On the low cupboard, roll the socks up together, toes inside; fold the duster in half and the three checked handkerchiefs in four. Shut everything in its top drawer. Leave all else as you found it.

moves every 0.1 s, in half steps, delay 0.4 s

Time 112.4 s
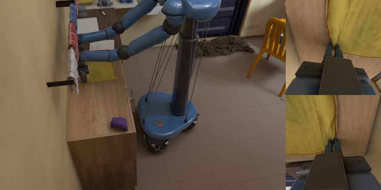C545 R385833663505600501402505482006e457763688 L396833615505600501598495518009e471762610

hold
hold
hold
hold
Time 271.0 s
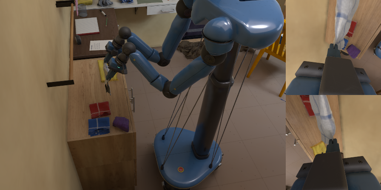C545 R443762583445583490419444485002e535765596 L451761542445583490581556515002e541756516

R500540500e500540500 L502540500e500540500
R500540500e502540500 L502540500e500540500
R502538500e500540500 L500538500e500540500
R502538500e500540500 L500538500e498540500
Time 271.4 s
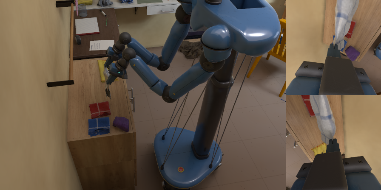C545 R443770582445583490418444485002e535774596 L451769542445583490581556515002e541765516

R500538500e500540500 L500538500e498540500
R500538500e498540500 L500536500e498540502
R500532500e494540499 L500532500e495538503
R500520500e492530499 L500522500e495530503
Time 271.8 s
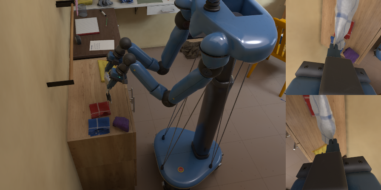C545 R443780582445583490419444485002e535783596 L451779542445583490581556515002e541774516

R500510500e496516499 L502510500e498514502
hold
hold
hold
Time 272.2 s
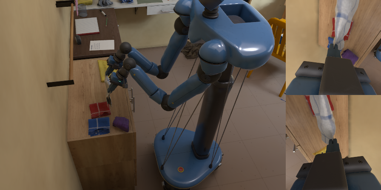C545 R443787582445583490419444485002e534792596 L451787542445583490582556515002e541783516

hold
hold
R505524505501500496500 L504524503501500496500
R510546510499500492500 L509548508501500492500
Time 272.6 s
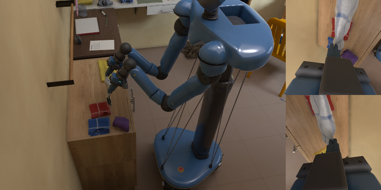C545 R443788582445583490419444485002e534793596 L451788542445583490581556515002e540785516

R515550509499500492500 L513552508502502490500
R517546507501500492500 L517546507501502492500
R519538506 L520540504
R522532504500500502500 L520534504500500502500
R524530504499500504500 L522530504499500504500
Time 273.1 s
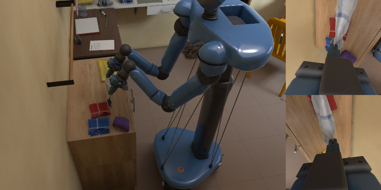C545 R444793583448585490417447485002e536794597 L452793542448585490583553515002e542786516

R524528504499500504500 L524528504499500504500
R524528504499500506500 L526528505499500504500
R524530504499500506500 L524530504499500506500
R524530504499500506500 L524530502499500506500
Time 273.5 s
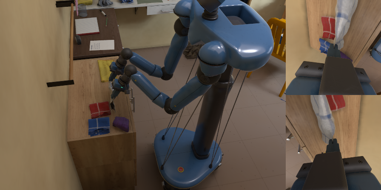C545 R448802585450586490415449485002e544796598 L455802544450586491585551515002e546789514

R524528504499500506500 L524528504499500506500
R524528504499500506500 L524528504499500506500
R524528504499500506500 L524528504499500506500
R524528504499500506500 L524528504499500506500
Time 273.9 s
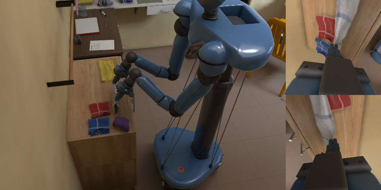C545 R453809586447584490417446485002e554798599 L461809545447584490583554515002e554792511

R524528504499500506500 L524528502499500506500
R526526503499500506500 L524526504499500506500
R524524502499500506500 L524524504499500506500
R524524504499500506500 L524524504499500504500
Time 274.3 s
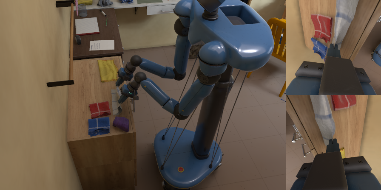C545 R458815587443581489420442485002e565798600 L466815546443581490580558514002e561794508

R524526504499500506500 L524524504499500504500
R524524504 L524524504499500506500
R522522504499500504500 L524522504499500506500
R522522504499500506500 L522522504499500506500
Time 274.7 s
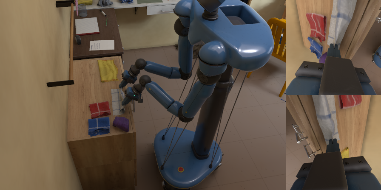C545 R464821587439578488423438486002e576797601 L471821546439579489577562514002e567796505

R522520504499502506500 L520520504499500506500
R514512503 L514512503
R504502501500500502500
R500500500
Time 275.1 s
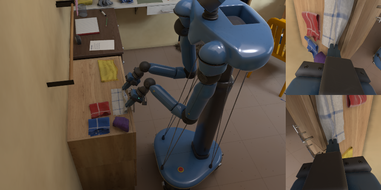C545 R468826588437577488425436486002e585795601 L476826547437576488575564513002e572797502

hold
hold
hold
R500498500500500500518 L500500500500500500518
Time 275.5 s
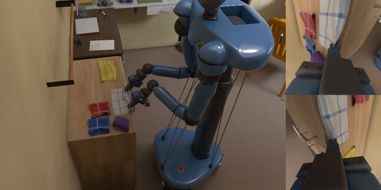C545 R472829589434574488427433487002e590794602 L479829548434574488573567513002e575797500

hold
L500498500
hold
hold
hold
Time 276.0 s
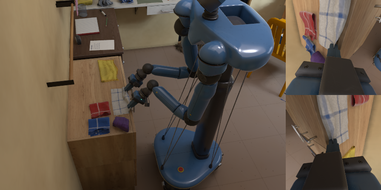C545 R472829589434574488427433487002e590794602 L479829548434574488573567513002e574797500

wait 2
R504500501 L504500501
R514500503 L512502502
R520500504 L520502502
R524500504 L526502503
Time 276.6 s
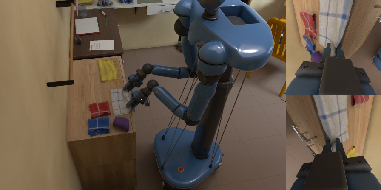C545 R472829589434574488427433487020e590794602 L479829548434574488573567513020e574797500

R526500505 L526498505
R526496505 L525494507
R524478504 L523480506
R518454503 L518454503
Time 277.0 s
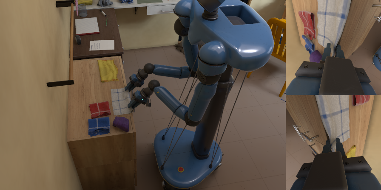C545 R475829590434574488427433487020e592793601 L482829548434574488573567513020e576798499

R507450497497506495530 L510450488504494499520
R492466486490518490500 L501466460513484496500
R486480479486526487500 L497480438518476493500
R484486477484528485500 L496484434518474491500
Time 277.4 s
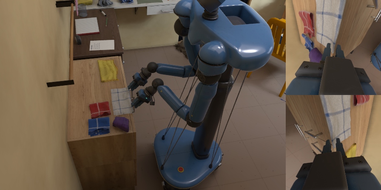C545 R480827591434574488427433487020e598791601 L487827549434574488573567513020e578798498

R484486475483528485500 L497486438520476493500
R487486473483528485500 L497486440520476493500
R489488473484528485500 L499486441518474493500
R489490473484528485500 L498486443518474493500
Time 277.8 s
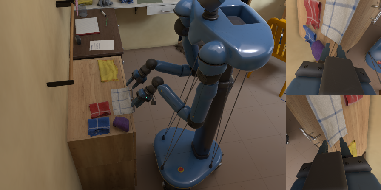C545 R479819588437577490422437500041e593792604 L488819542438577487573563526027e579798496

R489492470483528485500 L498486445520474493500
R489494470483528485500 L498488447520474493500
R492496468484528485500 L497488449518476493500
R494498468484528485500 L497488451518476493500
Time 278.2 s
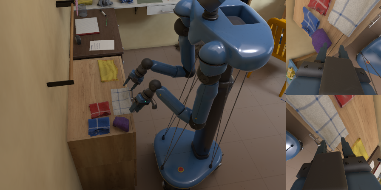C545 R476816582446584493418450528050e581796604 L488816527445583488568552551040e581798494

R494498468486530485500 L497490451515476495500
R494500466488530486500 L497490451513478498500
R496502467490532486500 L497490453510478500500
R496502465492532486500 L498492455509480498500
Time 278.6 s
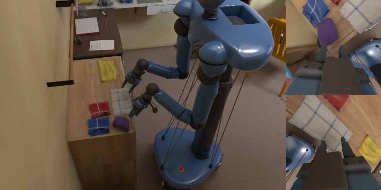C545 R474815575454589493422464551050e570798602 L487813515452587491559540570040e581798494

R497502463492532486500 L498492455509480498500
R499502461493532484500 L496492455510480500500
R499504459493532484500 L496492457510480500500
R500506457492532486500 L497492459508480499500
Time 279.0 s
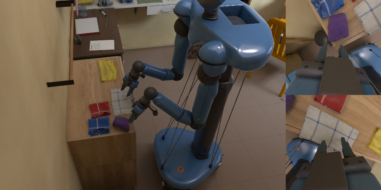C545 R473815568462592495432476569050e560798599 L486811505455589492548532582040e581798494

R502506456492530488500 L497492461508480499500
R502506454490530490500 L497492461511480498500
R503508452488532490500 L499494463511480498500
R501510451488532490500 L499496463508480499500
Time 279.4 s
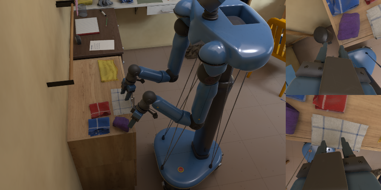C545 R472816559473596499452488587050e551797594 L486809494457590492533524591040e579798494

R501508462489524492500 L499496473506484499500
L498498487
R501498496498502500500 L500498498500498500500
hold
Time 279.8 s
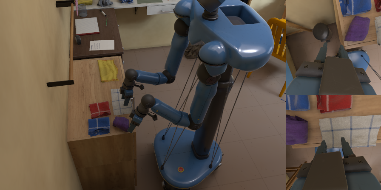C545 R473818550479598497471496596050e545796589 L485808487459591493521517596040e576798493

hold
hold
R495516493503500492500
R491532484507500485500
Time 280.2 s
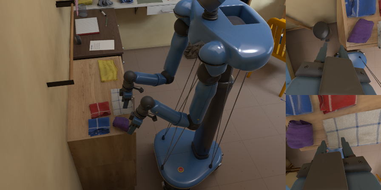C545 R473819544483598495482502598050e543795587 L485807483460591493514514598040e575798493

R491534484508500481500
R494532489508500481500
R499530496506500487500 L500500500
R500528498503500492500 L500500500
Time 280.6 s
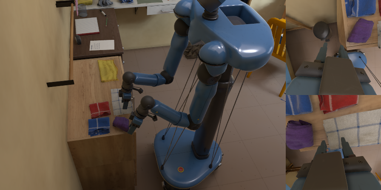C545 R472821543486599497482501598050e542795586 L485807483460591492514514598040e575798493

R502524500
R502520500
R500516500500500500500
R500512500
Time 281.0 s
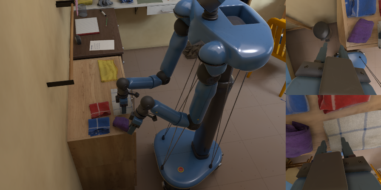C545 R471827541498600502482498598050e536792582 L485807483460591492514514598040e575798493

R500508500
R500506500
hold
hold
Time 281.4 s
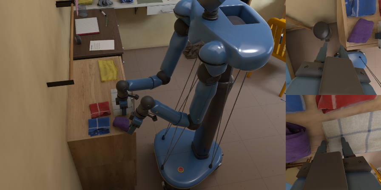C545 R471832541499600502482498598050e536793583 L485807483460591492514514598040e575798493

R500506500500500500494
hold
hold
hold
R500506502500500500493
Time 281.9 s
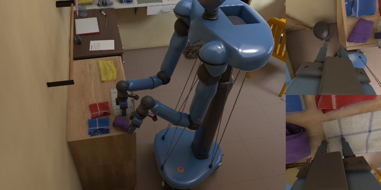C545 R471833541499600502482498598050e536793583 L485807483460591492514514598040e575798493

R499506504
R501506506500500500494
R501506508
R499506506500500500494
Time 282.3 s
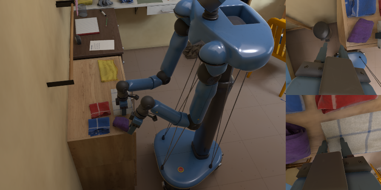C545 R471833541499600502482497598044e536793583 L485807483460591492514514598040e575798493

R499506508
R499506508500500498495
R499506508
R499506506500500500494
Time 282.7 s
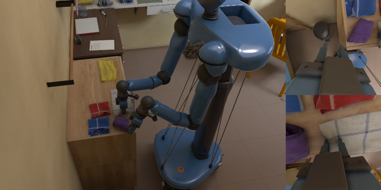C545 R471833542499600503482497598027e536793583 L485807483460591492514514598040e575798493

R501506508
R501506508502500500494
R501506508
R498506510504500501500
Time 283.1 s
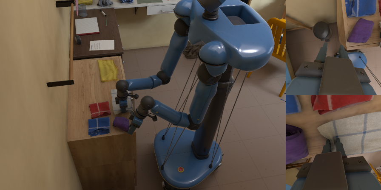C545 R470833543499600503482497598020e536793583 L485807483460591492514514598040e575798493

R497506514508500501500
R499506514508500501495
hold
hold
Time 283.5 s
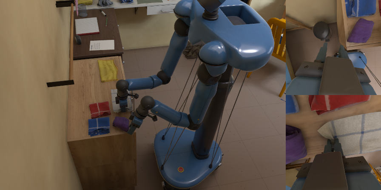C545 R470833545499600504482495598013e537793584 L485807483460591492514514598040e575798493

hold
hold
hold
hold
hold
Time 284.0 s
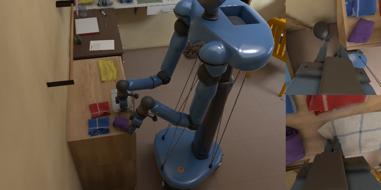C545 R470833546498600507482493598012e537793584 L485807483460591493514514598040e575798493

hold
hold
hold
hold
hold
R499504508
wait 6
R499502504
